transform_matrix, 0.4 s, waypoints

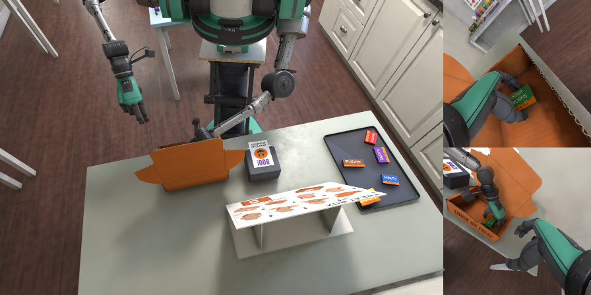R 399 -289 224, 2 1 -100, 92 39 2, 62, tips 15 8 125, 23 85 126, 6 86 125, -10 40 66, -22 39 60. L 504 -149 18, 0 1 -100, -33 94 0, 55, tips 15 -9 125, 24 -79 126, 7 -79 125, -10 -42 58, -22 -41 52. Base. Camera 936 91 927, -51 -9 -86, -12 99 -4
right matrix: -0.395 0.919 0.016 0.399 0.919 0.395 0.006 -0.289 -0.001 0.017 -1.000 0.224; gripper: 0.062; thumb: 0.015 0.008 0.125; index: 0.023 0.085 0.126; middle: 0.006 0.086 0.125; ring: -0.010 0.040 0.066; little: -0.022 0.039 0.060
left matrix: -0.943 -0.333 0.004 0.504 -0.333 0.943 0.007 -0.149 -0.006 0.005 -1.000 0.018; gripper: 0.055; thumb: 0.015 -0.009 0.125; index: 0.024 -0.079 0.126; middle: 0.007 -0.079 0.125; ring: -0.010 -0.042 0.058; little: -0.022 -0.041 0.052
base: 0.000 0.000 0.000

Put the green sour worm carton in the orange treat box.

right matrix: -0.397 0.918 0.020 0.399 0.918 0.397 0.006 -0.289 -0.003 0.021 -1.000 0.224; thumb: 0.015 0.009 0.125; index: 0.023 0.086 0.126; middle: 0.006 0.086 0.126; ring: -0.010 0.040 0.065; little: -0.022 0.040 0.059
left matrix: -0.943 -0.333 0.004 0.504 -0.333 0.943 0.007 -0.149 -0.006 0.006 -1.000 0.043; gripper: 0.056; thumb: 0.015 -0.012 0.125; index: 0.024 -0.082 0.126; middle: 0.006 -0.083 0.125; ring: -0.010 -0.041 0.064; little: -0.021 -0.039 0.057
